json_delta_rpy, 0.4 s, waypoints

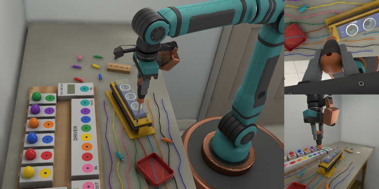R 577 205 225, 0 0 -100, 17 -99 0, 30. Camera 772 1084 971, -17 -74 -65, -99 13 10

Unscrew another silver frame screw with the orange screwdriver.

{"arm": {"position": {"x": 0.8, "y": 0.0, "z": 6.8}, "rotation": {"roll": 0.3, "pitch": -0.2, "yaw": -42.1}, "grip": 0.19}}
